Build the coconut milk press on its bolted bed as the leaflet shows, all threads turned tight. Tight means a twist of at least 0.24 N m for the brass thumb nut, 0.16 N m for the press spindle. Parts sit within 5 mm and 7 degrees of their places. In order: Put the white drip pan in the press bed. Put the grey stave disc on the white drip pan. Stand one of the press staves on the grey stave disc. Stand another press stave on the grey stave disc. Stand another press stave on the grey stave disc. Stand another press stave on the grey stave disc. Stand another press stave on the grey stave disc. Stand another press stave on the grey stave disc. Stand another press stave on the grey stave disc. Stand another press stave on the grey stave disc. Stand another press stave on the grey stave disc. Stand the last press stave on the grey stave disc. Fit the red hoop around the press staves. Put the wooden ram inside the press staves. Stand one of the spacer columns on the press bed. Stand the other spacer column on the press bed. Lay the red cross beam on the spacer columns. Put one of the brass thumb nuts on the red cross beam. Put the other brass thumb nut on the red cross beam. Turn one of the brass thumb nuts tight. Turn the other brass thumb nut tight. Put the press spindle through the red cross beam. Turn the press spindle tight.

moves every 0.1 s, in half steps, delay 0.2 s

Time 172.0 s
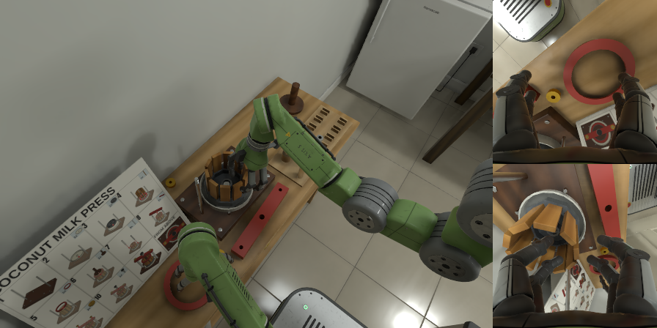C558 R507690358480597487553500415061t518462647i518539646m482528646r482472646e579653321 L484716296500600500404500472126t518574647i518426646m482426647r482574646e531677239

R473460567503548493500t500513497i500481496m500480494r500521494
R479468576503552493500t500502500i500497500m500502500r500499500
R485478578503554493500
R493484577503556493500r500488503
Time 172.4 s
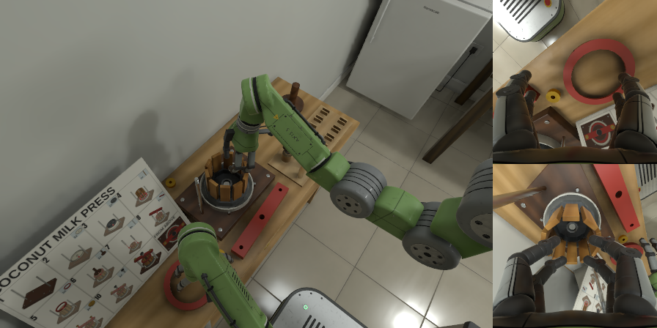C558 R501682370482598494527499404035t518474645i518525645m482517644r482483644e571647327 L484716296500600500404500472126t518574647i518426646m482426647r482574646e531677239

R501492575502556491500m500505501
R505498576500554492500
R511504575500554492500
R517508574501554494500
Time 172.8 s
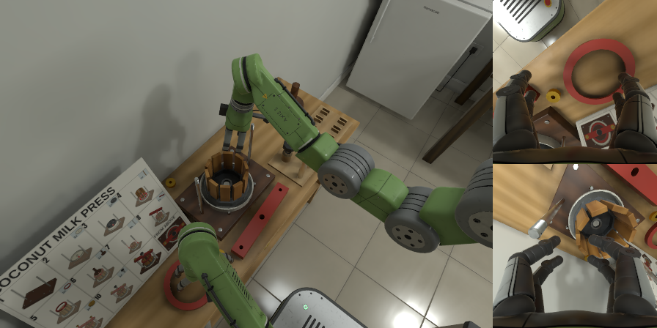C558 R500680386488599501488499401042t518471647i518529646m482529646r482471646e564642336 L484716296500600500404500472126t518574647i518426646m482426647r482574646e531677239

R527514572499554494500
R536520568497556495500
R549530553496556493500
R560542537496554493500
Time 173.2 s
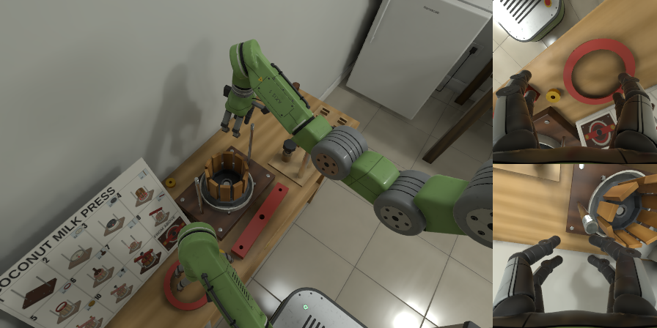C558 R503682402494600502451499413042t518471647i518529646m482529646r482471647e560637345 L484716296500600500404500472126t518574647i518426646m482426647r482574646e531677239

R559556519497548495500
R551564508497542496500
R532556506498526498500
R516542507500512498500
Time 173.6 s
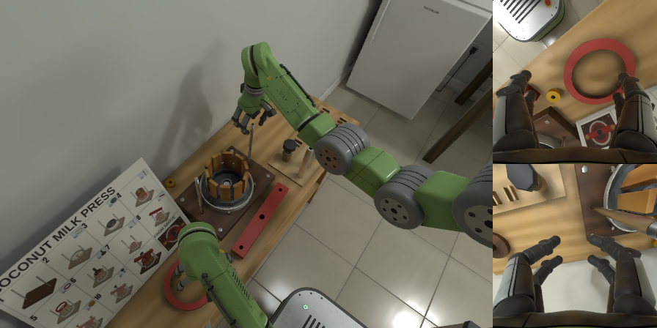C558 R515692409499600500422500437042t518471647i518529646m482529646r482471647e564640350 L484716296500600500404500472126t518574647i518426646m482426647r482574646e531677239

R503522505
hold
hold
hold
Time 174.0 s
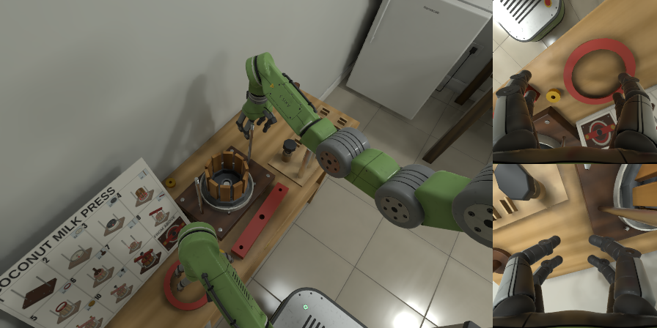C558 R518700411500600500417500444042t518471647i518529646m482529646r482471647e566645351 L484716296500600500404500472126t518574647i518426646m482426647r482574646e531677239

hold
hold
R502494498e498486502 L502494498e498492500
R502480498e498474502 L502480498e498480500
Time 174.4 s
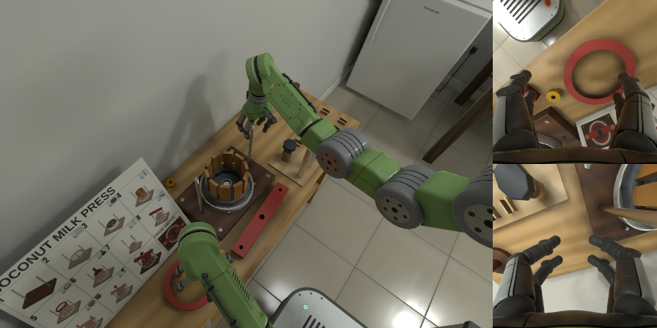C558 R518700411500600500417500444042t518471647i518529646m482529646r482471647e566645351 L484716296500600500404500472126t518574647i518426646m482426647r482574646e531677239

R502464498e498462502 L500464498e498464502
R502456498e498458502 L502458498e498458502
R502462498e498460502 L502464498e498462502
R502478498e498476502 L502478498e498478502
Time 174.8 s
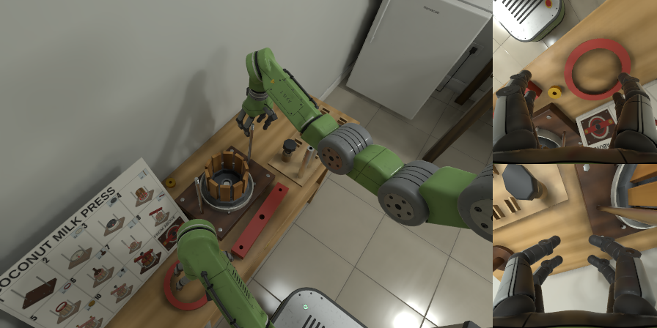C558 R517695411500600500417500444042t518471647i518529646m482529646r482471647e566641351 L484711296500600500404500472126t518574647i518426646m482426647r482574646e531673239

L500492498
hold
hold
hold
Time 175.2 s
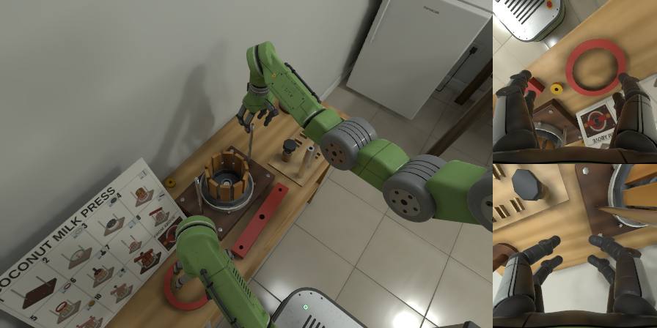C558 R518692411500600500417500444042t518471647i518529646m482529646r482471647e566636351 L484708296500600500404500472126t518574647i518426646m482426647r482574646e531668239

hold
B500496500
B500488500
B500476500
B500464500
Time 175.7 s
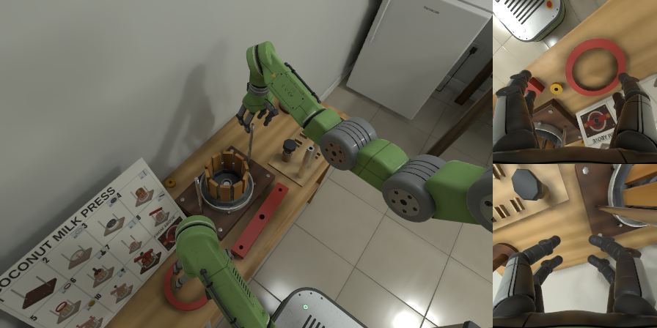C558 R518691411500600500417500444042t518471647i518529646m482529646r482471647e566636351 L484708296500600500404500472126t518574647i518426646m482426647r482574646e531668240

B500454500
B500447499
B500442499
B500440499
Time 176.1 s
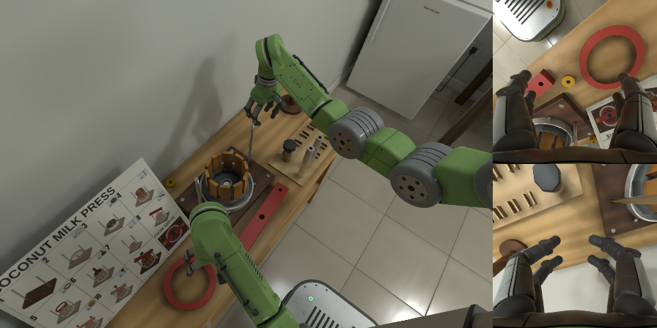C558 R525691421501600500417501444042t518471647i518529646m482529646r482471647e574636362 L492708306500600500404501472126t518574647i518426646m482426647r482574646e540668250

B500441500
B500443500
B500448500
B500455499
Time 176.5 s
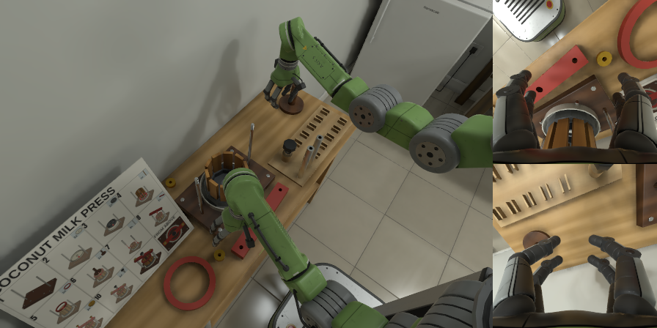C558 R542692441500600500417500444042t518471647i518529646m482529646r482471647e589636381 L508707327500600500404500472126t518574647i518426646m482426647r482574646e555668269

B500464499
B500475500
B500487500
hold
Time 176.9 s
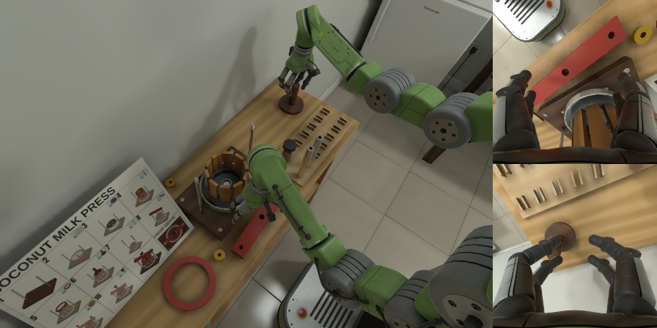C558 R554692457500600500417500444042t518471647i518529646m482529646r482471647e601636396 L520707342500600500404500472126t518574647i518426646m482426647r482574646e567668285

hold
hold
R504498499
hold
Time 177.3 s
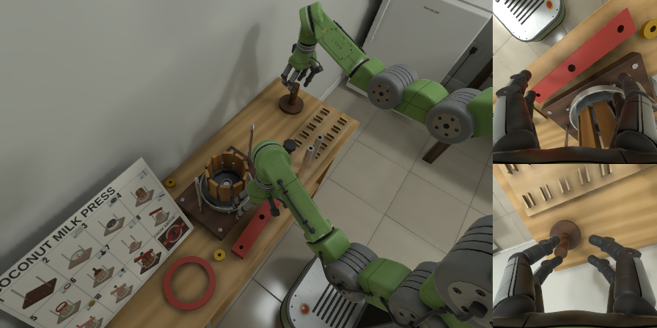C558 R555691459500600500417500444042t518471647i518529646m482529646r482471647e603636398 L522708344500600500404500472126t518574647i518426646m482426647r482574646e569668287

hold
hold
hold
hold
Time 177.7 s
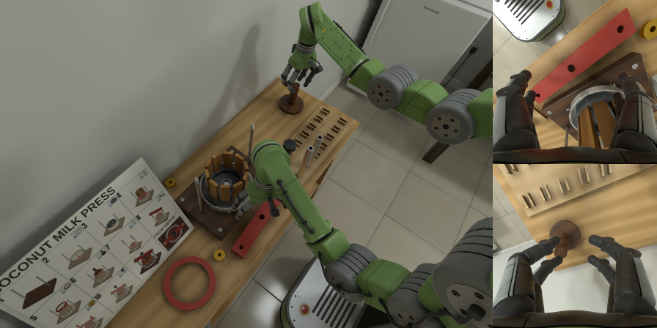C558 R556691459500600500417500444042t518471647i518529646m482529646r482471647e603636398 L522707344500600500404500472126t518574647i518426646m482426647r482574646e569668287

Lt500501500
Lt500506497i500495498m500495497r500505498
Lt500515491i500485492m500485492r500515492
Lt500522485i500477486m500477486r500523486
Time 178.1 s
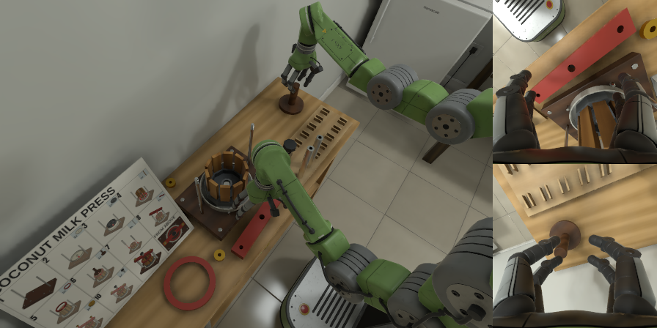C558 R556691459500600500417500444042t518471647i518529646m482529646r482471647e604636398 L522708344500600500404500472126t518574647i518426646m482426647r482574646e569668287

Lt500521484i500478485m500477485r500523485
Lt500512489i500485489m500485489r500515489
hold
hold
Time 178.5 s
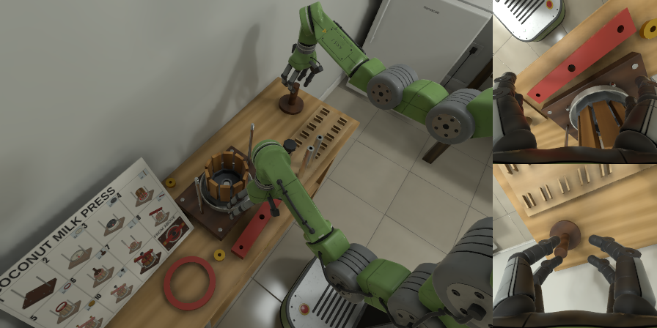C558 R556691459500600500417500444042t518471647i518529646m482529646r482471647e604636398 L522707344500600500404500472126t518599630i518402632m482402632r482598632e569668287

hold
L486504482t500496503i500504502m500504502r500497502
L468510464t500491508i500510506m500510506r500490506
L450514443t500488510i500513508m500512507r500487508
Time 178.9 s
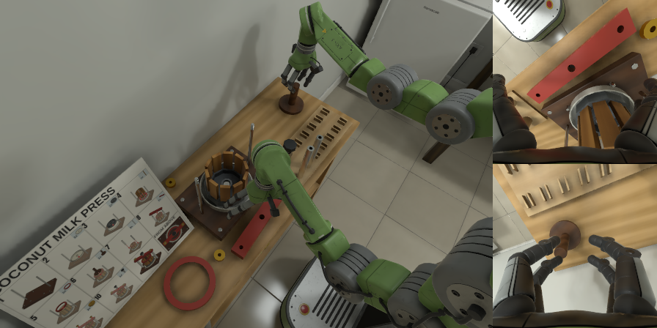C558 R556691459500600500417500444042t518471647i518529646m482529646r482471647e604636398 L522707344500600500404500472126t518601627i518398629m482398629r482602629e569668287

L437516429t500498502i500503503m500502502r500497502
L425518421t500489506i500518509m500517509r500483509
L419518420t500497502i500503501m500503501r500497501
L419518420r500498501
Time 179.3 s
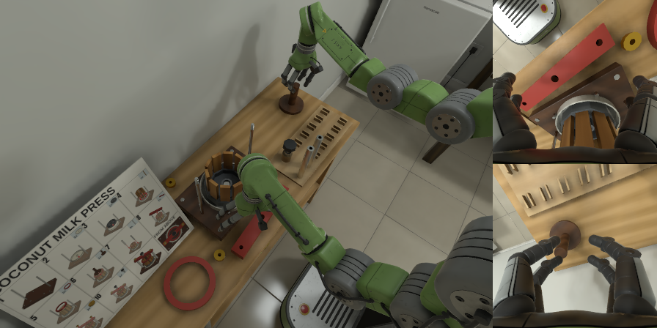C558 R556691459500600500417500444042t518471647i518529646m482529646r482471647e604636398 L512710334501600500404501472126t518591636i518408636m482408635r482592635e567669284

L421518420t501500500i500504502m500505502r500496502
L420518418t500490505i500521509m500522509r500479509
L420518418t500498501i500502502m500503502r500497502
L425520419t500504498i500491496m500492496r500508496
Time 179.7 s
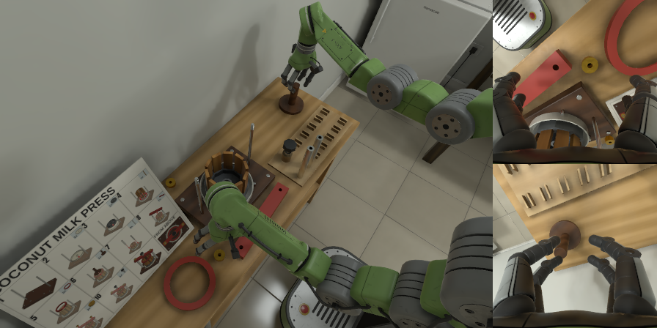C558 R556691459500600500417500444042t518471647i518529646m482529646r482471647e604636398 L496715318501600501404501472126t519587638i518414638m482413638r482586639e561669281

L427520423t500507497
L438516433
L451514447m500497499
L471518467
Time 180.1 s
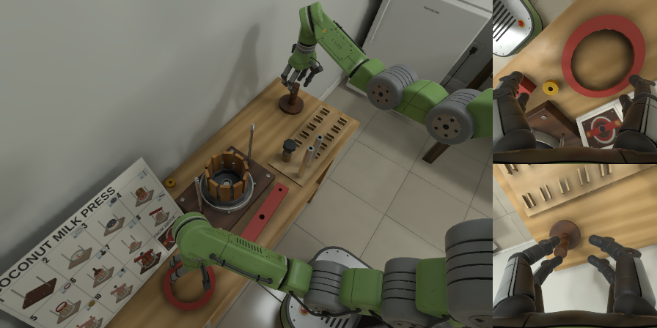C558 R556691459500600500417500444042t518471647i518529646m482529646r482471647e604636398 L480719301501600501404501472126t519587638i518414639m482415639r482585639e552667278

L489522486
L500514498
hold
hold
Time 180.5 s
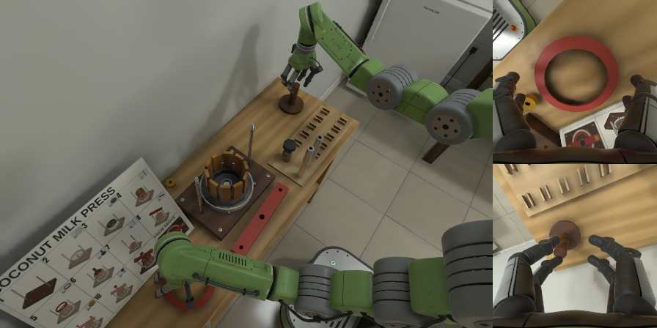C558 R555691459500600500417500444042t518471647i518529646m482529646r482471647e604636398 L473723293501600500404501472126t519588638i518412638m482412638r482587638e548666276

hold
hold
hold
hold
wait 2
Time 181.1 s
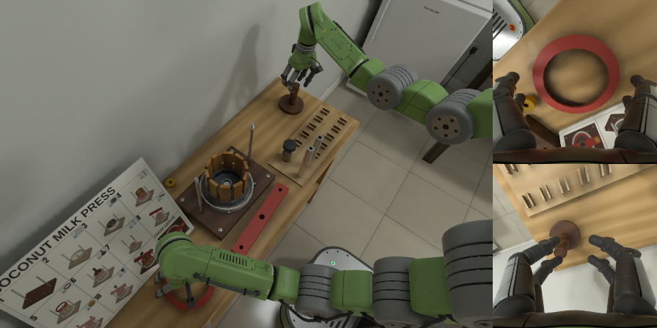C558 R555691459500600500417500444042t518471647i518529646m482529646r482471647e604636398 L473724294500600500404500472126t519588638i518412638m482412638r482587638e548666277

R513500512 L500520500t500493504i500507504m500506504r500496503
R522504526 L500538500t500487508i500512508m500512508r500490507
R528512535 L502530500t500487508i500513508m500513508r500489507
R528520535 L502510500t500490505i500512505m500513505r500488506
R521526524 Lt500503498i500503501m500503501r500499500
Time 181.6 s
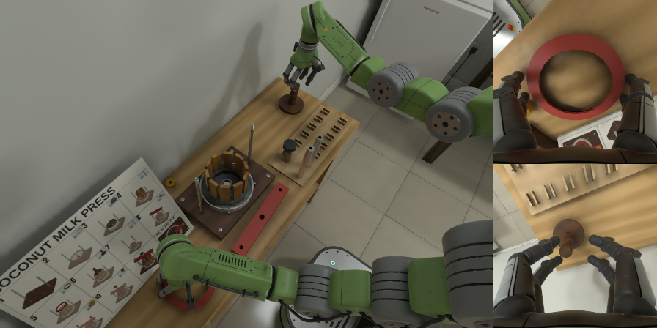C558 R558692462500600500417500444042t518471647i518529646m482529646r482471647e604635400 L472729294501600500404500472126t519579644i518419643m482419643r482582642e548666277

R510528508 Lt500491502i500522506m500520506r500482505
R502518500 Lt500475506i500542508m500541508r500460508
Lt500463507i500557505m500556505r500443505
Li500556505
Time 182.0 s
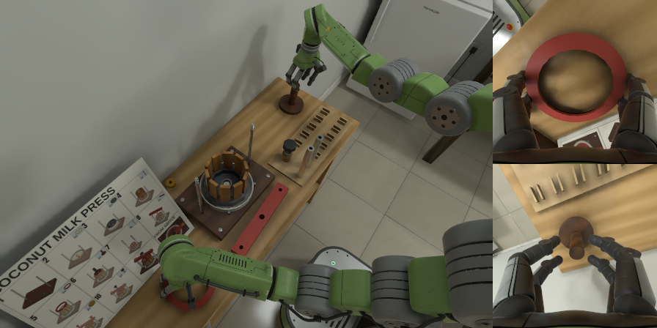C558 R561698467500600500417500444042t518471647i518529646m482529646r482471647e605634403 L473729294500600500404500472126t519578644i518425645m482425645r482577644e548666277

Lm500555504
hold
Lt499468506i500553505m500551505r500449505
Lt499472506i500547506m500545506r500455506
L502498500t499475506i500541507m500539507r500461507
L505482503500502500500t500478506i500536507m500534507r500466507
L508460511500506500500t500481506i500532507m500530507r500469507
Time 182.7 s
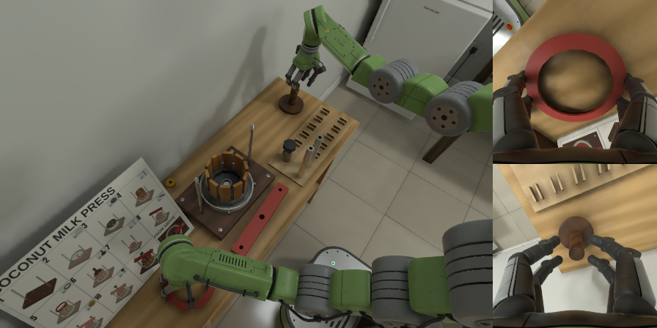C558 R561698467500600500417500444042t518471647i518529646m482529646r482471647e605635403 L472729294500600500404500472126t519577644i518425645m482426646r482575645e548666277

L522440528500512502500t500482506i500529507m500527507r500472507
L538428545500518500500t499483505i500527507m500525506r500473507
L552426557500524500500t499481506i500528507m500526507r500472507
R504498497 L557424562500528500500t500478506i500533507m500530507r500467507
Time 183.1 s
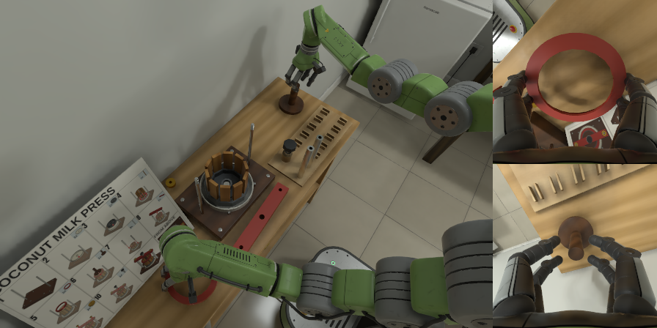C558 R561698467500600500417500444042t518471647i518529646m482529646r482471647e605635403 L475721298499600500402499478126t519578644i518425645m482426646r482576645e549666277

L563428561500530498500t500477506i500535507m500532507r500465507
L563428561500532498500t500476506i500536507m500533507r500464507
L564430563500534498500
L562430567502534498500
